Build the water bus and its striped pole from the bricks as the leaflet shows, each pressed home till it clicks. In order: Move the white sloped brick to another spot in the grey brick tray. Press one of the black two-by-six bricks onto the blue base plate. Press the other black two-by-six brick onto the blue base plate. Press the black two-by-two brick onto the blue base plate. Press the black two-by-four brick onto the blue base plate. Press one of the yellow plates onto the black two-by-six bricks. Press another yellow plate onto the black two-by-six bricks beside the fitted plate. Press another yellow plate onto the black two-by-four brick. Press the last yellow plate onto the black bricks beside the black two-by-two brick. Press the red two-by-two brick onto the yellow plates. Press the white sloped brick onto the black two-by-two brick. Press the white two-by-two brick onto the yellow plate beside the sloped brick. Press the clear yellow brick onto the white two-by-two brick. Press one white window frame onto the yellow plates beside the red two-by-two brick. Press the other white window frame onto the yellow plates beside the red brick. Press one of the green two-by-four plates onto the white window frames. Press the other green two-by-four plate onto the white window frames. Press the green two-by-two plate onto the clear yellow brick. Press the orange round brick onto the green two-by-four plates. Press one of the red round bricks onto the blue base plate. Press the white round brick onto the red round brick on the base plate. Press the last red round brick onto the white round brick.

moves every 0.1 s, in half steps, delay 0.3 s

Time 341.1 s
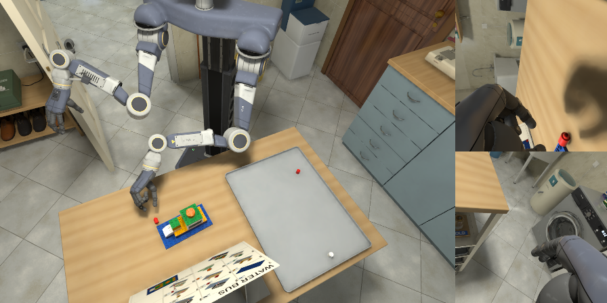C555 R348700421500600500465500406096t515488623i521606624m504606625r487607622l472604602e417685429 L433728343535570438587500549013t515474624i515433625m506457574r490460566l479461559e514701404

L502494500
L504496499
L504500497
L506506497
L506508497
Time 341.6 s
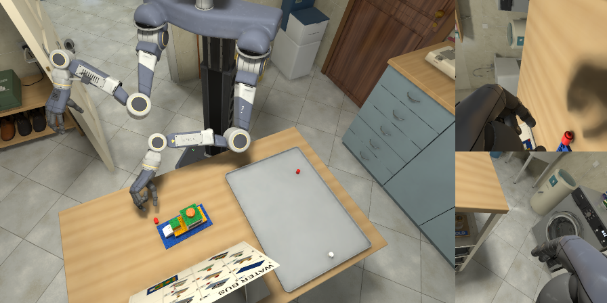C555 R348700421500600500465500406096t515488623i521606624m504606625r487607622l472604602e417685429 L433726343535570438587500549015t515475624i515432625m506457574r490460566l479461560e514701404

L504510497
L504510497
L504510499
L504508497
L504508497
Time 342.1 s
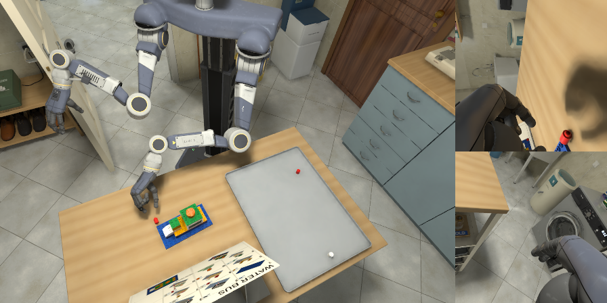C555 R348700421500600500465500406096t515488623i521606624m504606625r487607622l472604602e417685429 L434728342535570438587500549015t515475624i515432625m506457574r490460566l479461560e514701404

L504508499
L504508499
L504506497
L504504499
L502504502
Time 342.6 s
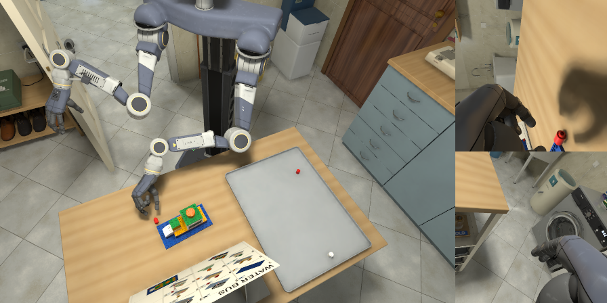C555 R348700421500600500465500406096t515488623i521606624m504606625r487607622l472604602e417685429 L435731341535570438587500549015t515475624i515432625m506457574r490460566l479461560e515702405

L502504502
L502504500
L502504500
hold
L502502502
